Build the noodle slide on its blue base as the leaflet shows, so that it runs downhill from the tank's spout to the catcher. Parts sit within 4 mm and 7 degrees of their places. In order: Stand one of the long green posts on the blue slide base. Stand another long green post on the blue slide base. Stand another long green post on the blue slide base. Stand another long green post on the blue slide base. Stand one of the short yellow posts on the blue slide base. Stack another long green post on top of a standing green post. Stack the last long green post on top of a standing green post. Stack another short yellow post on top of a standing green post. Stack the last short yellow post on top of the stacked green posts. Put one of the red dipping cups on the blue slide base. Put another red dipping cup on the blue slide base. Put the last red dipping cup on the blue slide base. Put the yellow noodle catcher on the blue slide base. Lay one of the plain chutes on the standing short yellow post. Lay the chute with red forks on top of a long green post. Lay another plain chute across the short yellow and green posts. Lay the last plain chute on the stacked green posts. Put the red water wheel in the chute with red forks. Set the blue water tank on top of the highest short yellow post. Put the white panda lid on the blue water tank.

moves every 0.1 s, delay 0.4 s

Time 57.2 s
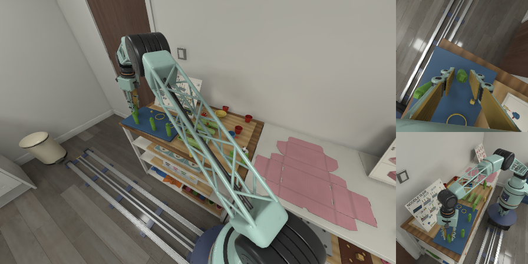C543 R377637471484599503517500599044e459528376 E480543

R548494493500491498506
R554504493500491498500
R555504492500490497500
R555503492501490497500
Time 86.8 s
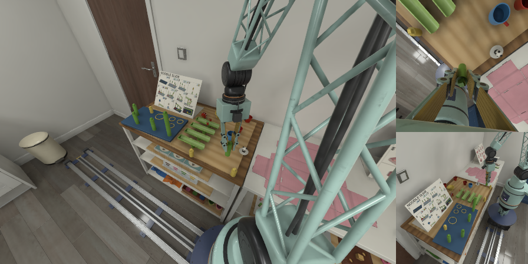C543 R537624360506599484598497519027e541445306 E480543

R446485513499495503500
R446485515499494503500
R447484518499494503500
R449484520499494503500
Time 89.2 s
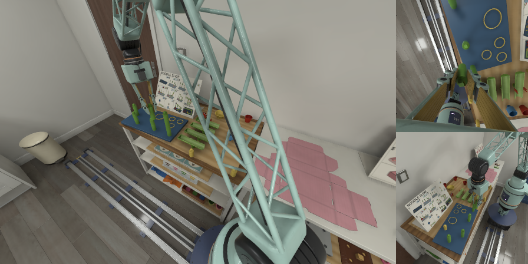C543 R431606413512598485579500561027e485473340 E480543

R497501506
R492501512
R487503518
R485503521
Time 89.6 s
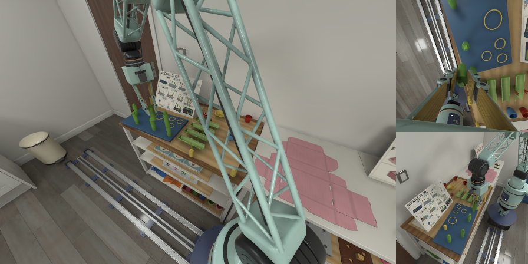C543 R431608414511598486578500562027e485473340 E480543

R485504521
R486505519
R490508514
R494510509
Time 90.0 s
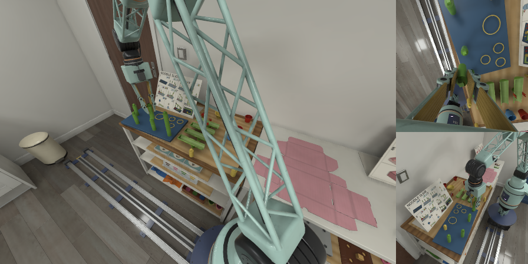C543 R427608419511598486578500562027e483476343 E480543

R497508504
R498507501
R500507500
R500507500
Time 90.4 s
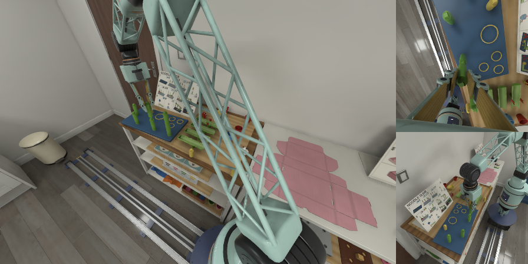C543 R423610426511598486578500562027e478484350 E480543

R500507500
R500508500
R500509500
R500508500
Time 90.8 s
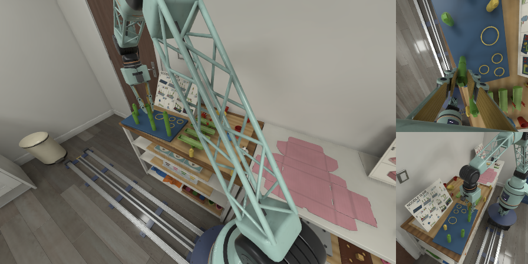C543 R422614427511598486578500562027e477485351 E480543

hold
R500501500
hold
hold
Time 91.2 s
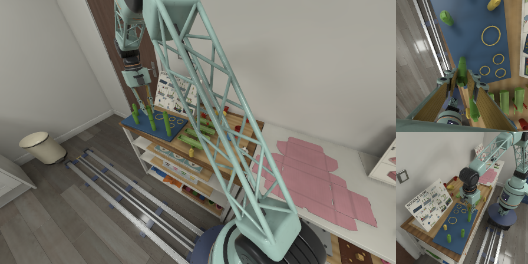C543 R422618427511598486578500562027e477486352 E480543

R500501500500500500517
hold
hold
hold
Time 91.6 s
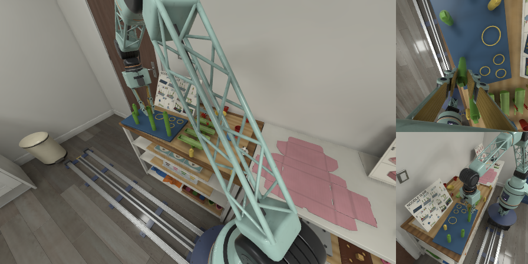C543 R422618427511598486578500562027e477486352 E480543

hold
hold
R500495500
R500489500
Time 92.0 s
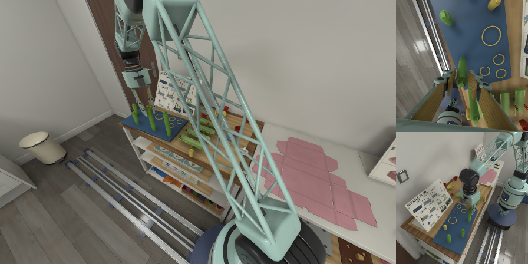C543 R422619427511598486578500562043e477486352 E480543

R500479500
R500471500
R503461498500502500500
R507453495501506500500
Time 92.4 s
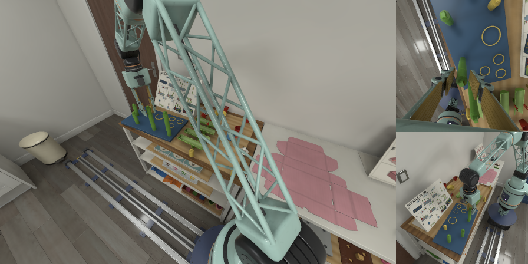C543 R422618427511598486578500562044e477486352 E480543

R517457486502511499506
R530474475503515499500
R540494468503516499500
R544505465502516500500
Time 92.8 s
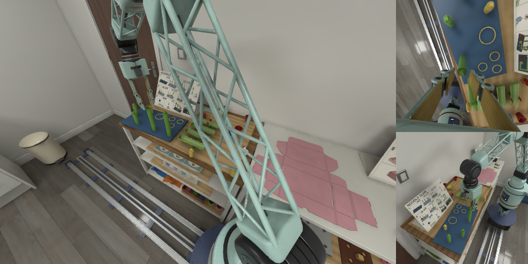C543 R423604426510599487580500560044e479482348 E480543

R544511465502516499500
R544513465502517499500
R543513465502517499500
R544513465502517499500
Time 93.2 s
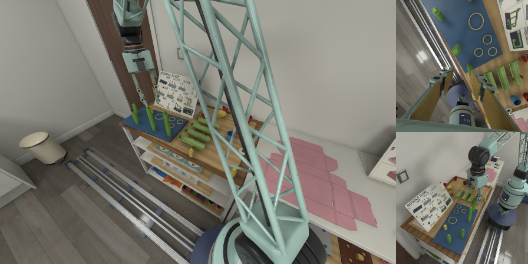C543 R436595416508599490591497542050e490469336 E480543

R543515466502517499500
R542517466502516500500
R541520467501516500500
R541523468501517499500
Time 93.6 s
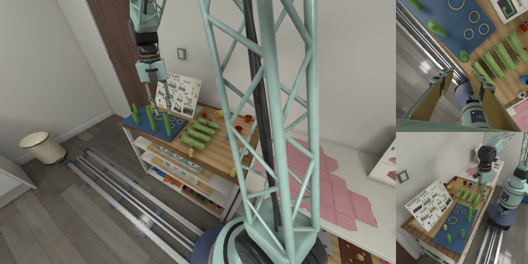C543 R452600403505600493598496521050e503457323 E480543

R538529470501517499500
R535534472502516499500
R530537476502516500500
R523539481501515500500
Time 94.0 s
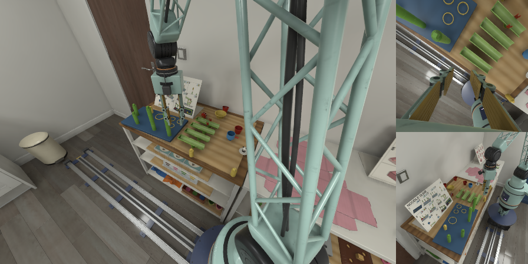C543 R470607388502600496600497497050e515450312 E480543

R517537487501513500500
R509533492501510500500
R505525496501507499500
R502518499500505499500
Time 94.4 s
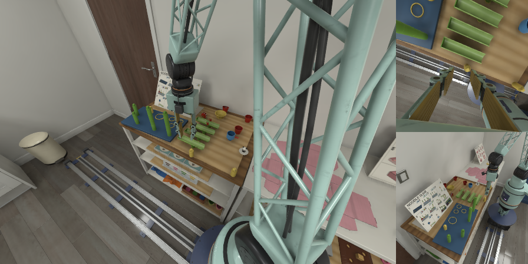C543 R485621377501600498596499472050e520448309 E480543

R501510499500503500500
R500504500
hold
R500500500
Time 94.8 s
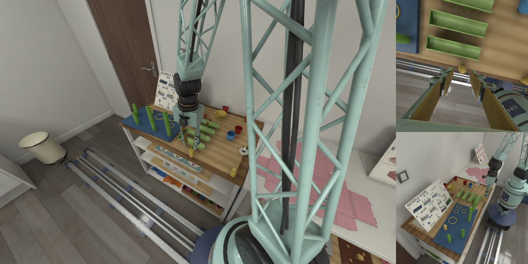C543 R490636373500600500590500456050e518451316 E480543

hold
R501503501
R501509502
R501517502
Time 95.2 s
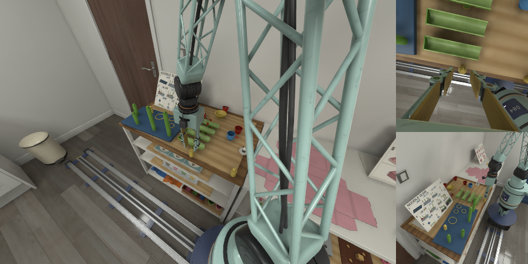C543 R490638372500600500589500455050e517452318 E480543

R501525501
R501526501500500499500
R500524500
R499518500
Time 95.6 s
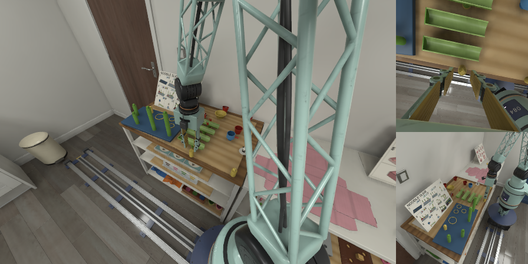C543 R490641373500600500589500455050e516453320 E480543

R500513500
R500507500
hold
hold
